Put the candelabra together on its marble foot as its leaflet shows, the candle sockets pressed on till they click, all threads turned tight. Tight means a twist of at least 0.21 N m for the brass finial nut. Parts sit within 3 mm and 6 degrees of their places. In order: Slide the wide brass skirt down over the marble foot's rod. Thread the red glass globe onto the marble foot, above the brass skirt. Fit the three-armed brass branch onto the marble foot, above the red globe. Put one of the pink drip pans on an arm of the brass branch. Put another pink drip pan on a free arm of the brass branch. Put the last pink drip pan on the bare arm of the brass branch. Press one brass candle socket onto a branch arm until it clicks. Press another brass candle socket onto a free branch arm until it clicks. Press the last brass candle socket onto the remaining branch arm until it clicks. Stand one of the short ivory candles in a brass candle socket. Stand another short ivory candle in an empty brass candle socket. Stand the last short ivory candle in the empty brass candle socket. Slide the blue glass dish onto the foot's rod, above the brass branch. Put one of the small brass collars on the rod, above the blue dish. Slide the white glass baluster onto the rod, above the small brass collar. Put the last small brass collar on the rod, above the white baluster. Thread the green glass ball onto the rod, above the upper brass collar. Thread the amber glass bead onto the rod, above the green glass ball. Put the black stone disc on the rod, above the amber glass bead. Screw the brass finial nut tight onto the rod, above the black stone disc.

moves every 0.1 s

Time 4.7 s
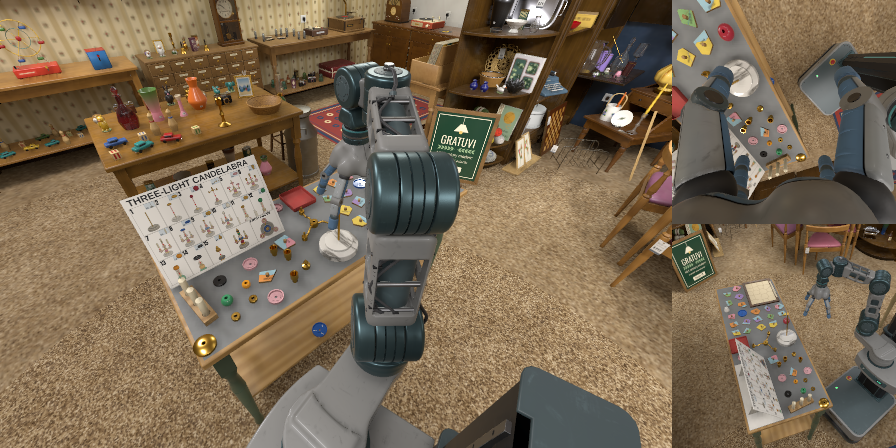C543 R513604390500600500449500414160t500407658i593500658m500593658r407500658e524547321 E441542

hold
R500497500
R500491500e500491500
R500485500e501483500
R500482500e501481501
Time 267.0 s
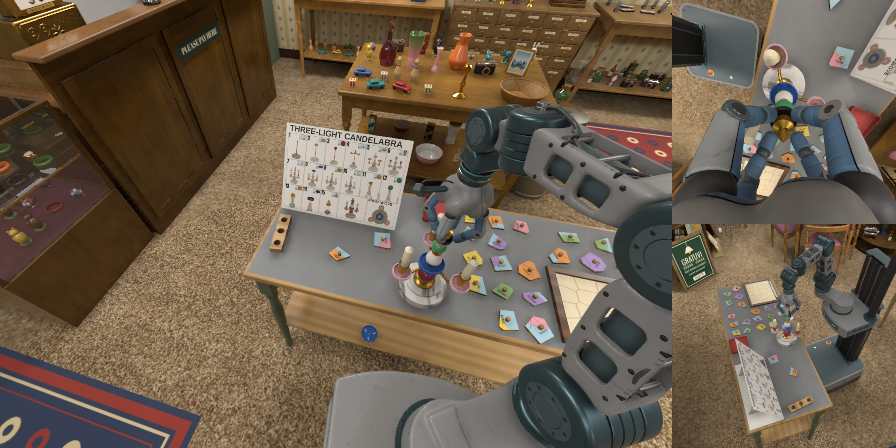C550 R567626357500600500555500583033t500474657i526500658m500526658r474500657e584547288 E508550

R499500500500444500500
R499500500500444500500
R500500500500444500500e501504501
R500500500500444500500
R500500499500444500500
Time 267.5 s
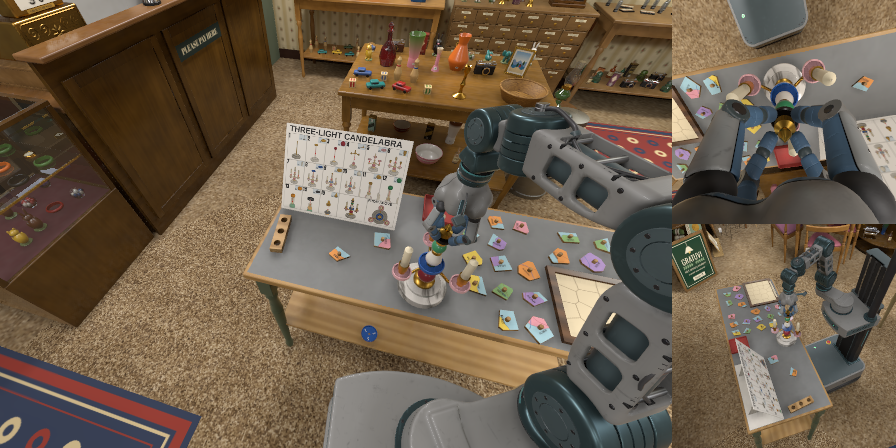C550 R567627357499600500457500590033t500474657i526500658m500526658r474500658e584548289 E508550

R499500500500443500500
R500500500500443500500
R500500500501444500500
R500500500501444500500
R500500500500444499500
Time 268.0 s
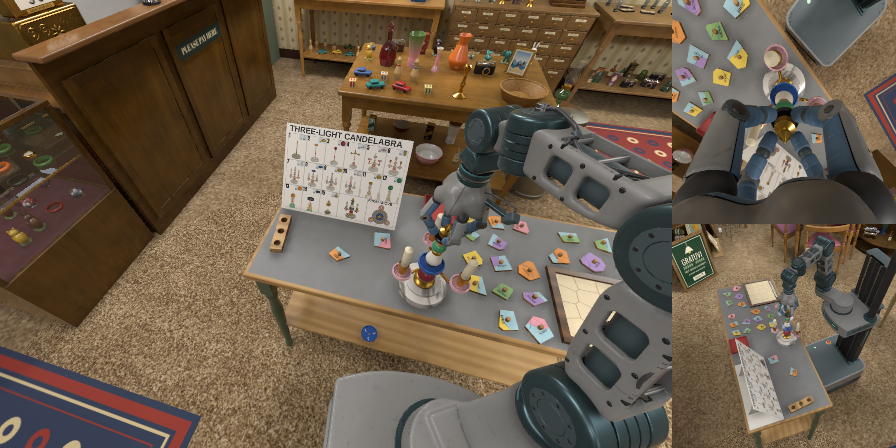C550 R567627357500600500400500508033t500474657i526500658m500526658r474500657e584548288 E508550

R500500500500444499500
R500500500500444500500
R500500499500444500500
R500500499500444500500
R499500500500444500500
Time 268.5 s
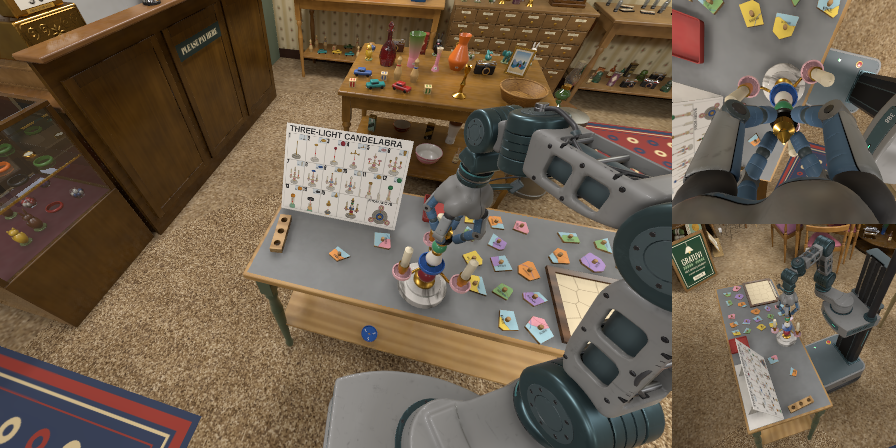C550 R567627357500600500442500419033t500474657i526500658m500526658r474500657e584547288 E508550

R499500500500444500500
R500500500500448500500
R500500500500467500500
R500500500500488500500
hold
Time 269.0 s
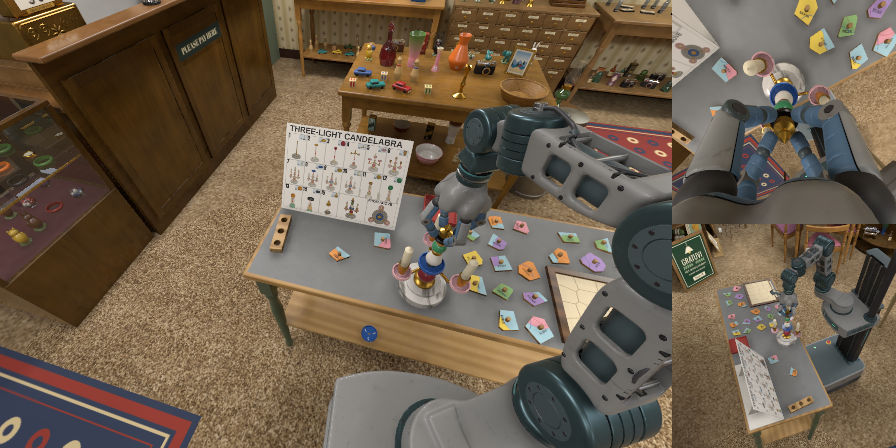C550 R567627357500600500499500400033t500474657i526500658m500526658r474500657e584547288 E508550

hold
R500500500500500500500t500505500i494500500m500495500r505500500
Re502504499
Rt500505500i494500500m500495500r505500500
Rt500505500i499500500r505500500
R500500500t500502499i496500499m500497499r503500499
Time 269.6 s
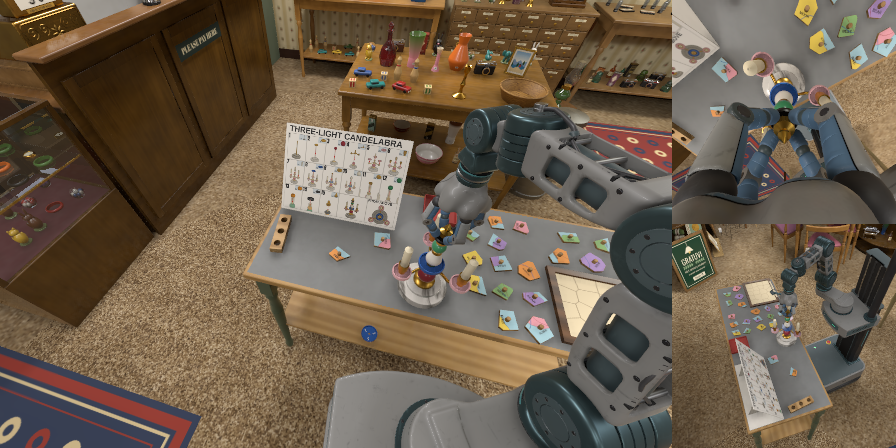C550 R567627357500600500499500400024t500479658i522500658m500522658r478500658e584548288 E508550

Rt500505497i491500496m500492496r508500496
Rt500508495i485500492m500486493r513500493
Rt500509495i485500492m500486493r514500493
R500499500500512500500i486500493
R500499500500534500500
R500499500500550500500
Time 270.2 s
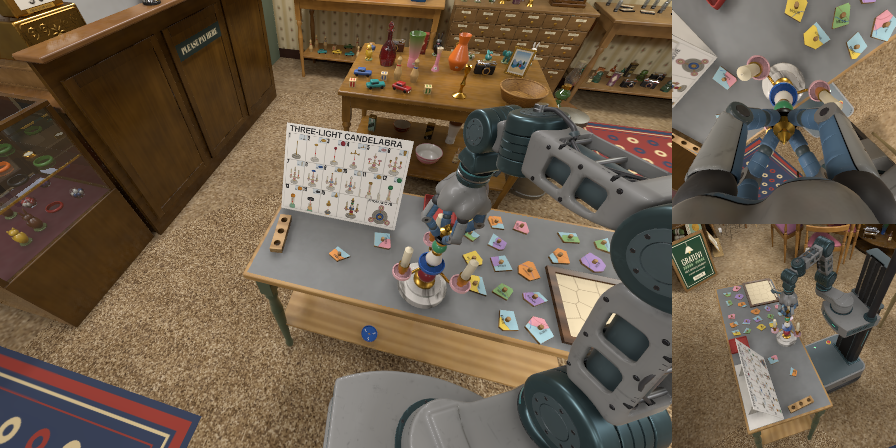C550 R567627357500600499477499403022t500480657i520500657m500521657r479500657e584548288 E508550

R500499500500556500500
R500499500500557499500
R500499500500556499500
R500499500500556500500
R500499500500556500500
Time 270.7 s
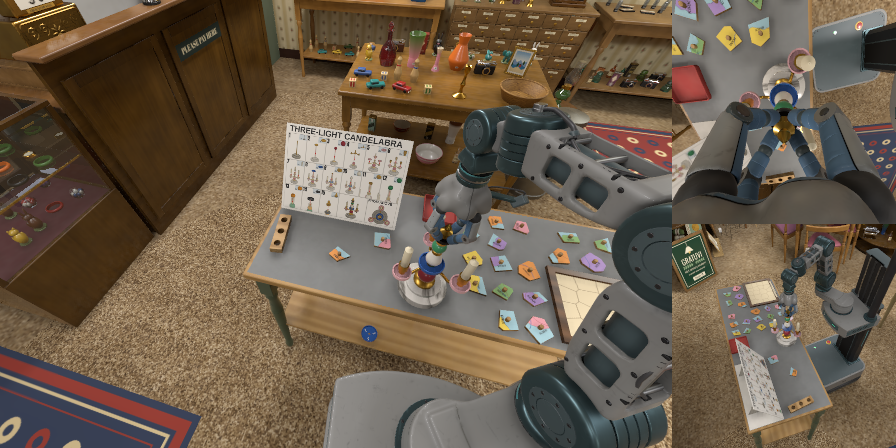C550 R567627357500600500405500470022t500480657i520500657m500521657r479500657e584548288 E508550

R500499500500557500500
R500499500500557500500
R500499500500556500500e501503500
R500499500500556500500
R500499500500556500500
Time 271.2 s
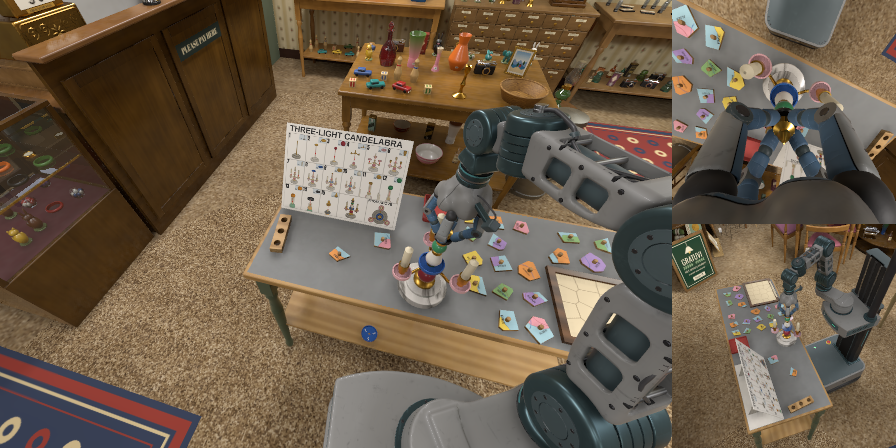C550 R567627357500600500426500567022t500480657i520500657m500521657r479500657e584548288 E508550

R500499500500556500500
R500499500500556500500
R500499500500556500500
R500499500500556500500
R500498500500557500500
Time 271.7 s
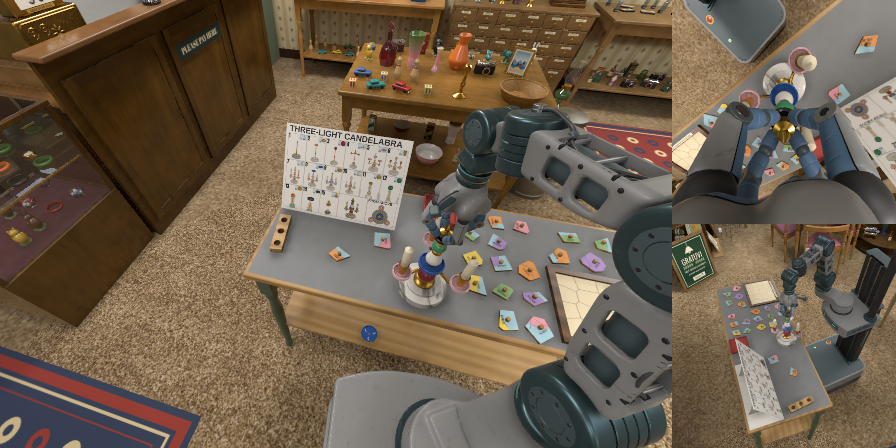C550 R567627357500600500519500598022t500479657i520500657m500521657r479500657e584547288 E508550

R500498500500557500500
R500499500500556500500
R500499500500556500500e502503499
R500498500500556500500
R500498500501556500500
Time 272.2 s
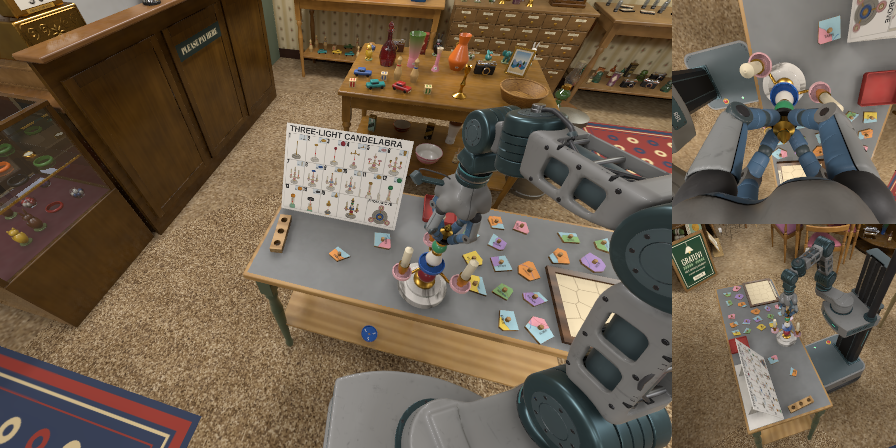C550 R567627357500600500594500533022t500479657i521500657m500521657r479500657e584548289 E508550

R500499500501556500500
R500498500501556500500t500508497i486499493m500488494r514499493
R500498500500556501500
R500498500500556501500
R500498500500557500500
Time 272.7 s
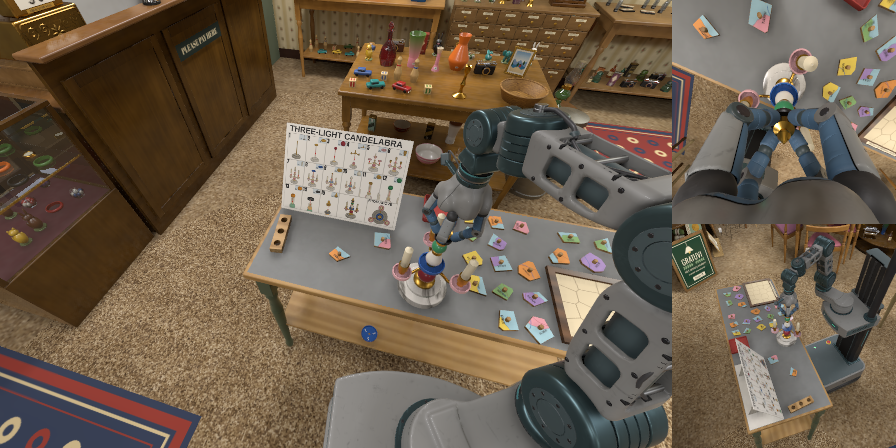C550 R567627357500600500577500436022t500480657i520500657m500521657r479500657e584548288 E508550

R500498500500544500500
R500498500500522500500
Ri486499493r514499493
Ri486499494r514499493
Ri486499494r514499493
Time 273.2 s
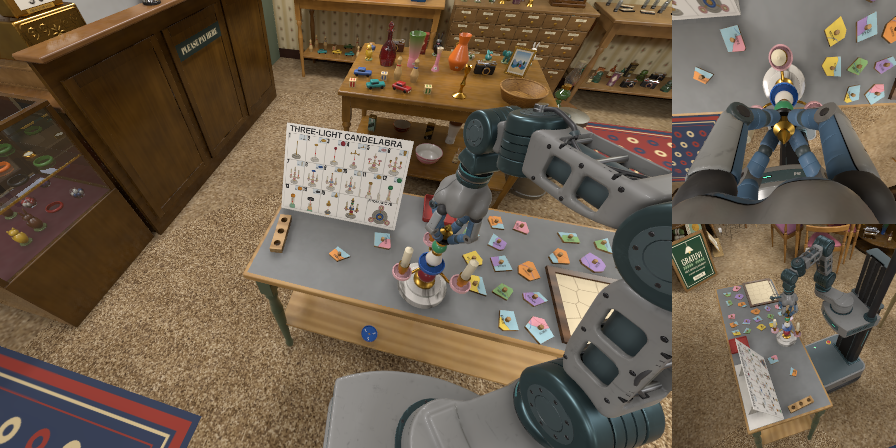C550 R567627357500600500546500411022t500480657i520500658m500521657r479500657e584547288 E508550

Ri486499494r514499493
Ri486499493r514499493
R500497500i486499493r514499493
Ri486499493r514499493
Ri486499493r514499493
Ri486499493r514499493
Ri486499493r514499493
Rt500506497i489499495m500491496r511499495
Rt500502499i496500498m500497498r504500498
Rt500499500i501500500m500501500r499500500
R500497499t500497500i503500500m500503500r497500500
Rt500496500i504500500m500503500r497500500
hold
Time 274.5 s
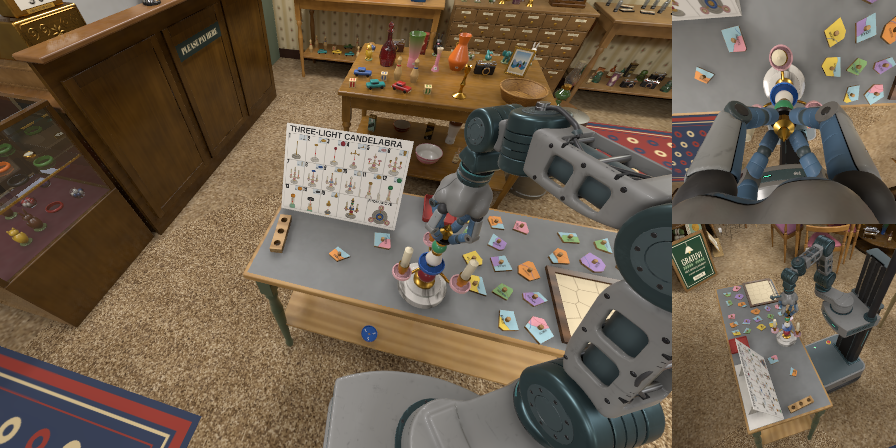C550 R567626357500600500546500411028t500476657i523500658m500524657r476500658e584547288 E508550

Ri503500500r498500500
Rm500501500
R500500500500496500500
R500500500500477500500
R500500500500457500500t500499500
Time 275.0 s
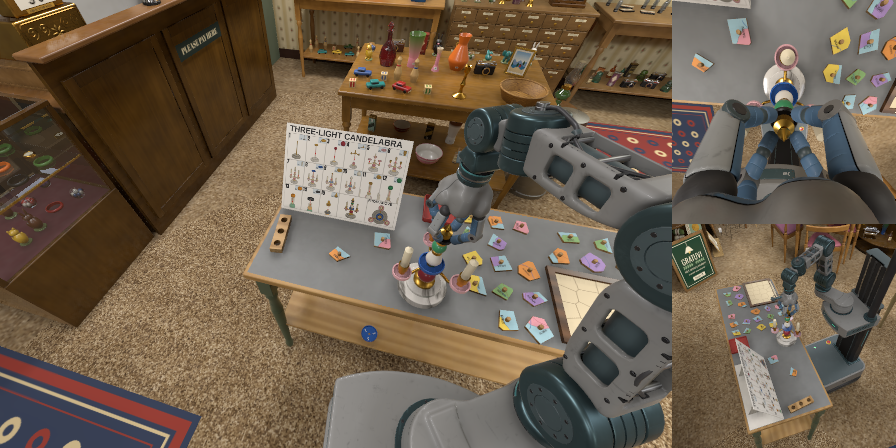C550 R567626357500600500565500424032t500475657i526500658m500525657r475500658e584547288 E508550

R500500500500446500500
R500500500500444500500e501504501
R500500500500444500500
R500500499500444500500
R500500501500444500500
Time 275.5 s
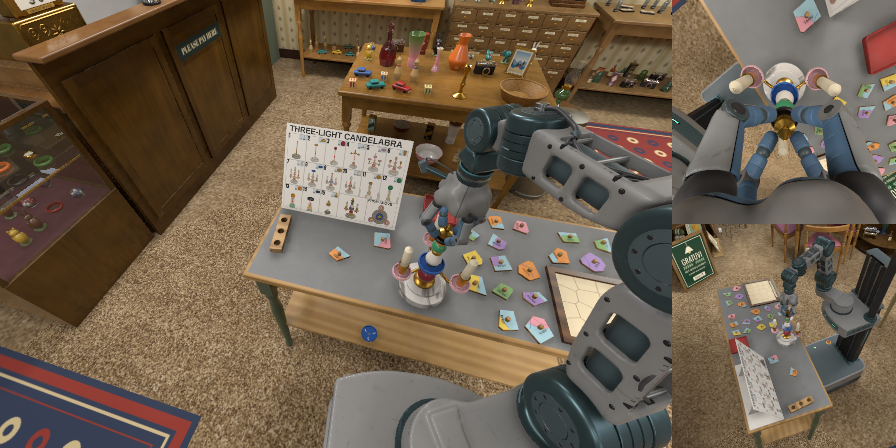C550 R567626357500600500599500516033t500474657i526500658m500525657r475500658e584548288 E508550

R500500501500444500500
R501500500500444500500
R500500500500444500500
R499500500500444500500
R500500500500444500500
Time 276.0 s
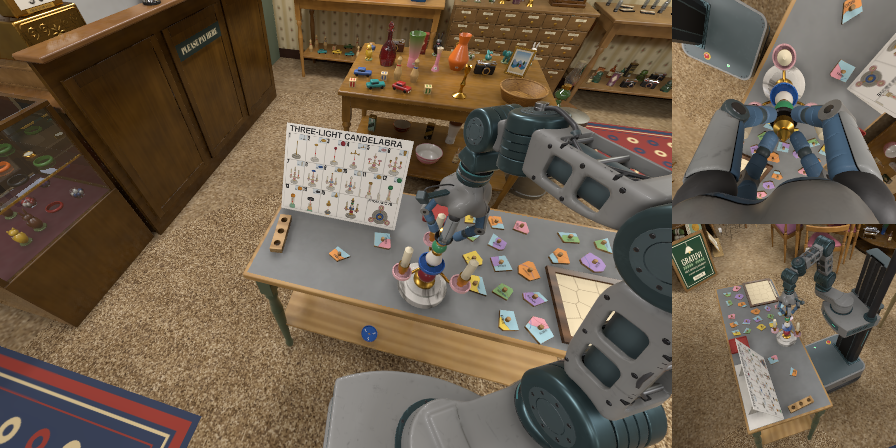C550 R567626357500600500546500589033t500474657i526500658m500525657r475500658e584547288 E508550

R501500500500444500500
R500500500500444500500
R499500500500443500500
R500500500500443500500
R500500500500444499500
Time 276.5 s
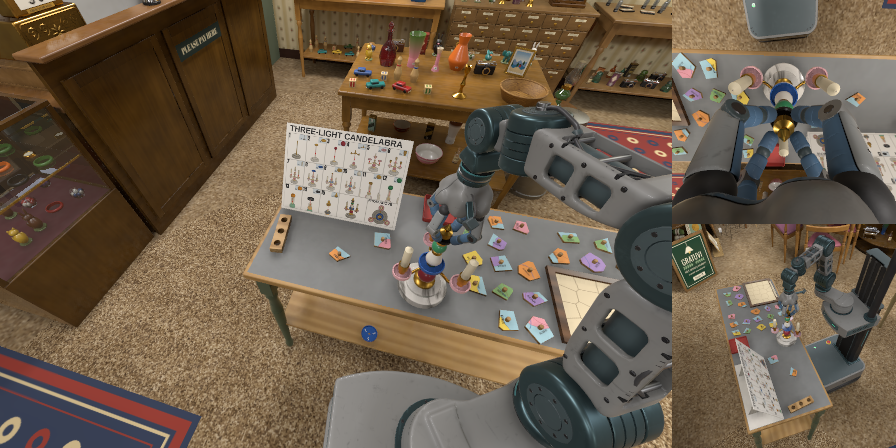C550 R567626357499600500439500579033t500474657i526500658m500525657r475500658e584547288 E508550

R500500500500444499500e500503500
R500500500500444500500
R500500499500444500500
R500500500500444500500
R499500500500444500500
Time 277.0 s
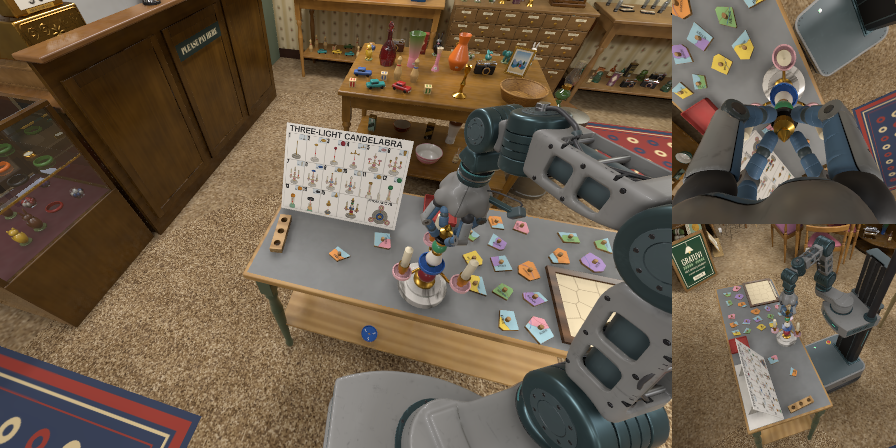C550 R567626357500600500401500488033t500474657i526500658m500525657r475500658e584548288 E508550

R500500500500444500500
R500500500500444500500
R500500500500444500500
R500500500500444500500
R500500500501444500500
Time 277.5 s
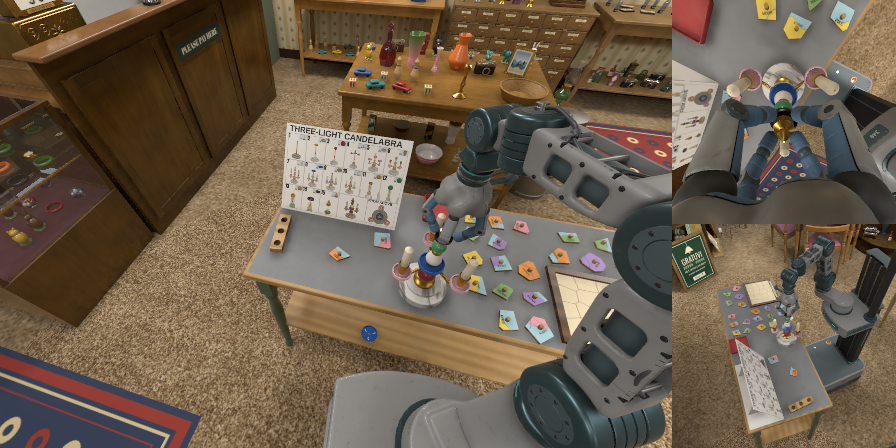C550 R567626357500600499460499408033t500474657i526500658m500525657r475500658e584547288 E508550

R500500500501448500500
R500499499500467500500
R500499500500487500500
hold
hold
hold
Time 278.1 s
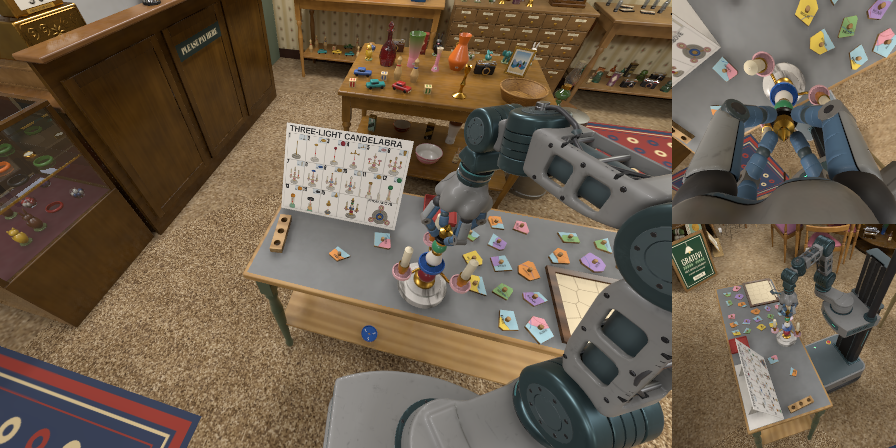C550 R567626357500600500499500400033t500474657i526500658m500525657r475500658e584547288 E508550

hold
R500501500
R500502500
hold
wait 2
Rt500510500i494500500m500495500r505500500
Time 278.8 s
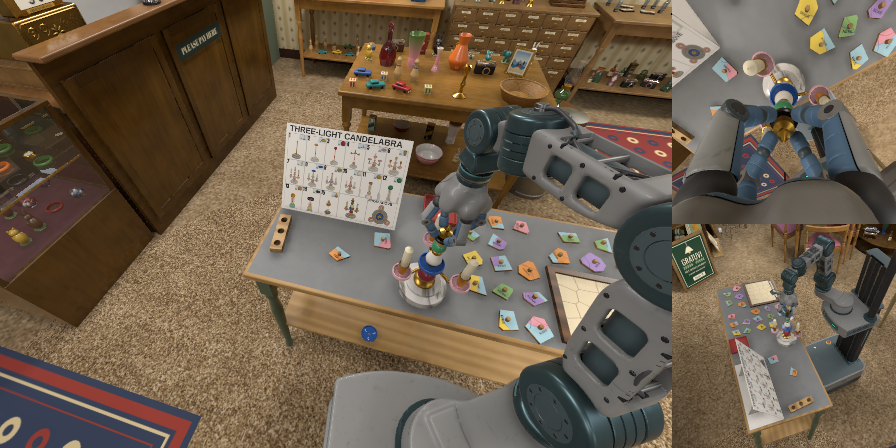C550 R567627357500600500499500400033t500474657i526500658m500525657r475500658e584547288 E508550

hold
Rt500505500i494500500m500495500r505500500
Rt500499499i494500499m500499500r506500500
Rt500505497i494500497m500495497r505500497
Rt500509496i490500495m500490495r510500495
Rt500512495i486500492m500486493r514500492
R500500499i486500493
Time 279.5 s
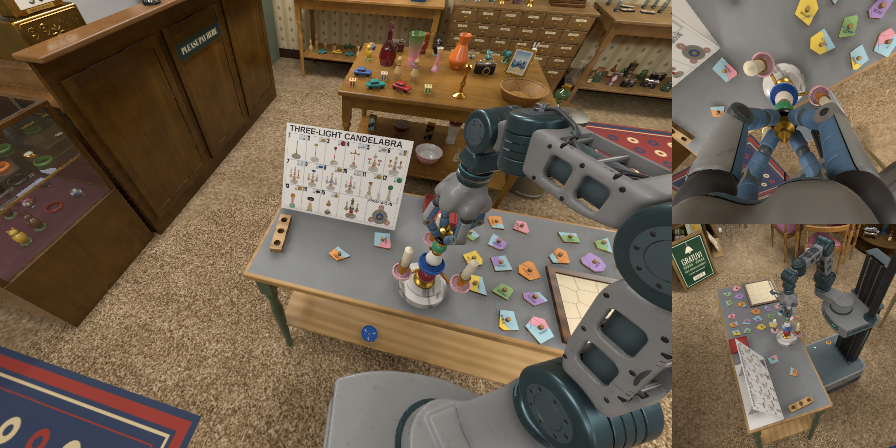C550 R567627357500600500499500400022t500480657i521500658m500521657r479500657e584547288 E508550

R500500499500513500500m500487494
R500500499500534500500t500510496r513500494
R500500499500550500500e501503500
R500500499499556500500
R500500499500557500500
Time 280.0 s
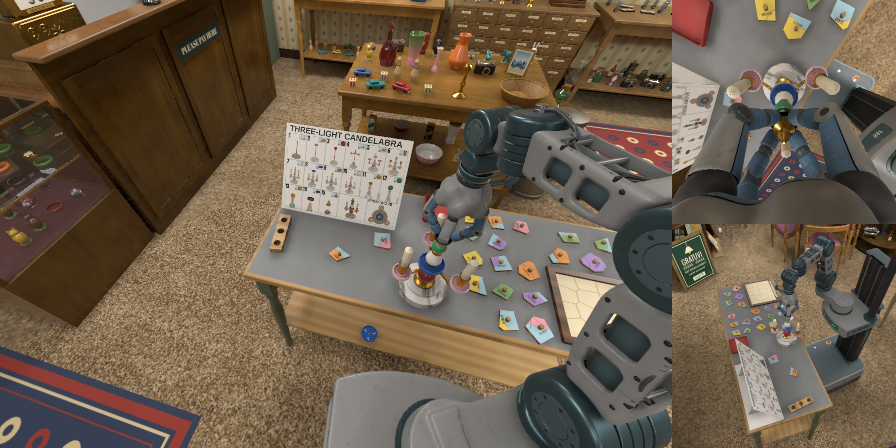C550 R567627357500600500440500420022t500480657i520500657m500521657r479500657e584548288 E508550

R500500500500557500500
R500499499500556500500
R500500500499556500500
R500500500499556500500
R500499500500556500500
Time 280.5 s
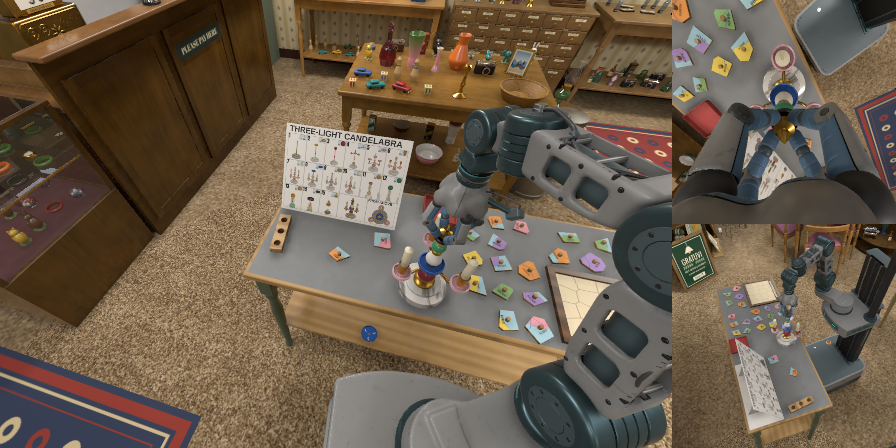C550 R567627357500600500401500511022t500480657i521500657m500521657r479500657e584547288 E508550

R500499500500556500500
R500500500500556500500e501503500
R500500500500557500500
R500499500500557500500
R500499500500556500500
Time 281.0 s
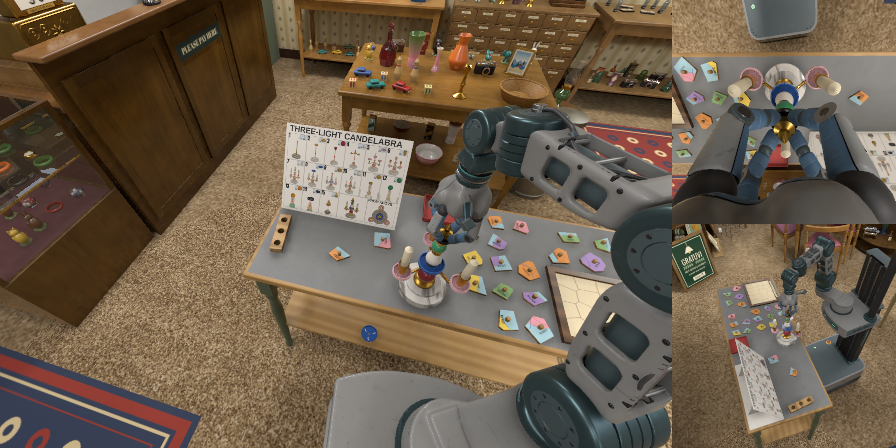C550 R567627357500600500459500591022t500480657i521500657m500521657r479500657e584548288 E508550

R500499500500556500500
R500499500501556500500
R500499500500556500500
R501499500500556500500
R501499500500556500500
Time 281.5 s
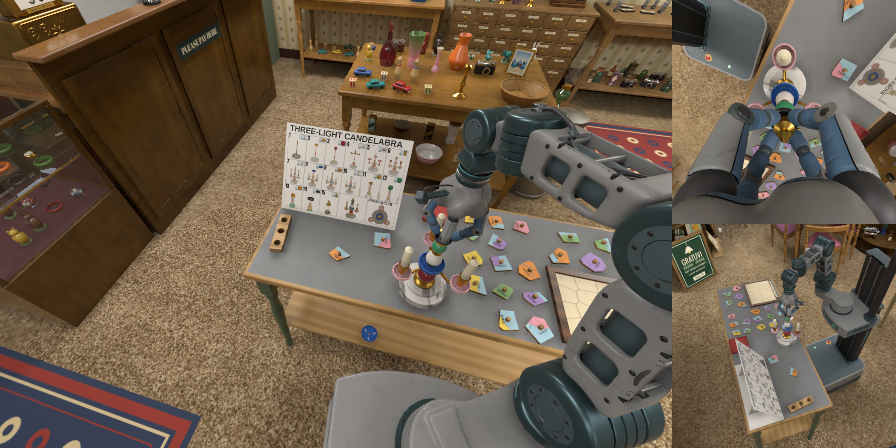C550 R567627357500600499557500582022t500480657i521500657m500521657r479500657e584547288 E508550

R501499500501557500500
R501499500501557500500e502503499
R501499500500556500500
R501499500500556500500
R501499500500557500500
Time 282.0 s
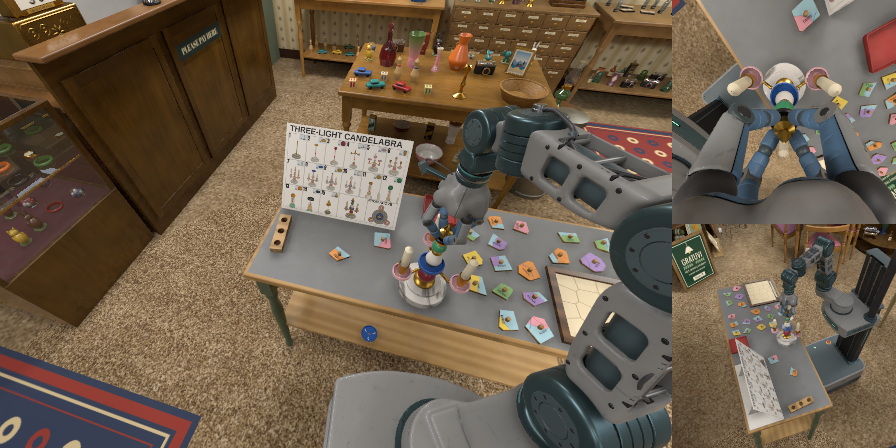C550 R567627357500600500600500503022t500480658i521500657m500521657r479500657e584548288 E508550

R501499499501557500500
R501499499500556500500
R501499499500556500500
R500499499500544499500i486499493r514499493
R500499499500522499500i486499493r514499493
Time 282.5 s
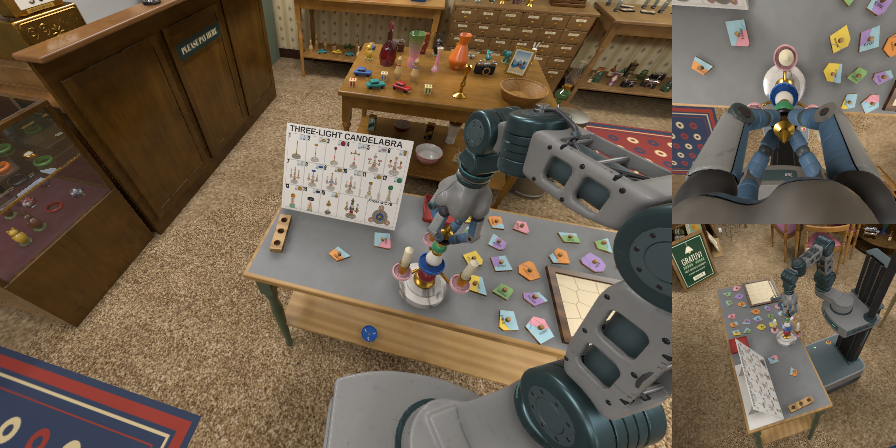C550 R567627357500600500555500417022t500480658i521500657m500521657r479500657e584547288 E508550

Ri486499493r513499493
Ri486499493r514499493
Ri486499493r514499493
Rt500505498i493499497m500493497r507499497
Rt500499500i501500500m500499500r500500501
Rt500498500i502500500m500502500r498500500
Rt500496500i504500500m500504500r496500500
Rm500504499r496500499
Rm500502500
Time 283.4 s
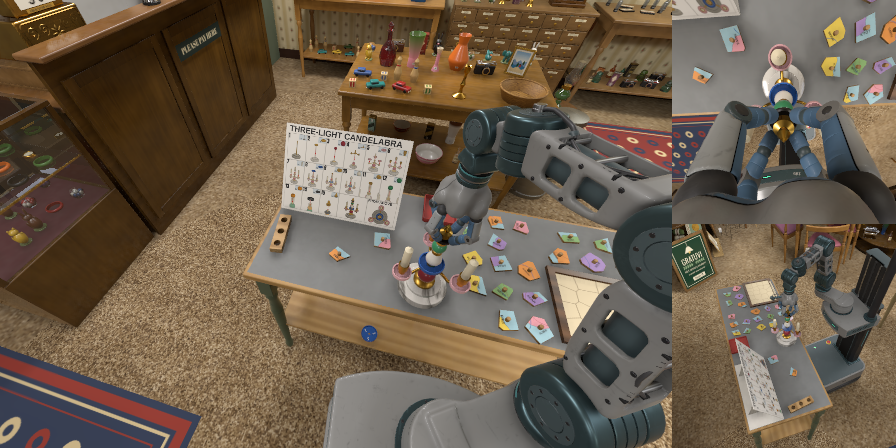C550 R567627357500600500546500411029t500476658i524500658m500524657r476500657e584547288 E508550

Rt500498500r499500500
Ri501500500
R500500500500488500500
R500500500500466500500m500501500
R500500500500450500500
